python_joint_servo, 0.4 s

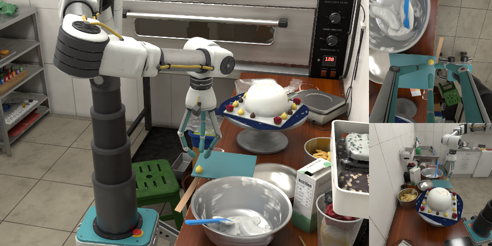R joints 82 77 -100 120 -101 76 77, 357 -307 931, 0 0 -100, -85 53 0, 26, tips 0 -19 199, 17 9 200, -17 10 200. Torso joints 451. Base. Camera 474 -1476 1628, -12 88 -46, 99 13 -1
arm.servo_j([1.429, 1.339, -1.740, 2.098, -1.762, 1.321, 1.342])
arm.gripper.move(0.026)
arm.move_thumb(0.000, -0.019, 0.199)
arm.move_index(0.017, 0.009, 0.200)
arm.move_middle(-0.017, 0.010, 0.200)
torso.move(0.451)
base.move(0.000, 0.000, 0.000)

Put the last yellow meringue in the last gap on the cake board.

arm.servo_j([1.394, 1.340, -1.754, 2.083, -1.793, 1.284, 1.337])
arm.move_thumb(0.000, -0.019, 0.200)
arm.move_index(0.016, 0.009, 0.200)
arm.move_middle(-0.017, 0.009, 0.200)
